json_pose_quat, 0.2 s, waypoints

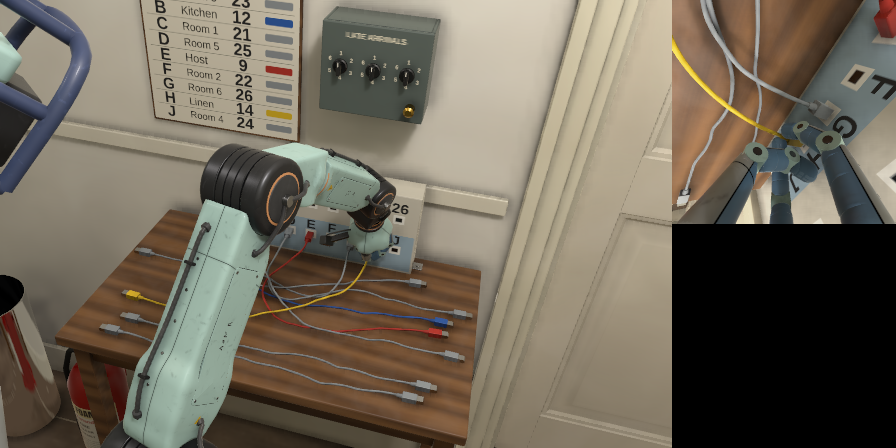R 601 -153 64, 45 1 -90, 90 0 45, 14, tips 0 26 111, 10 0 146, -10 -1 145. Base. Camera -409 -289 843, 80 17 -57, 24 -97 6
{"arm": {"position": [0.601, -0.153, 0.064], "rotation": [0.160, 0.687, 0.690, 0.163], "gripper": 0.014, "thumb": [0.000, 0.026, 0.111], "index": [0.010, 0.000, 0.146], "middle": [-0.010, -0.001, 0.145]}, "base": [0.000, 0.000, 0.000]}

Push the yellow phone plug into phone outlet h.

{"arm": {"position": [0.607, -0.154, 0.065], "rotation": [0.163, 0.686, 0.689, 0.165], "gripper": 0.022, "thumb": [0.000, 0.025, 0.108], "index": [0.008, 0.013, 0.149], "middle": [-0.011, 0.014, 0.149]}}
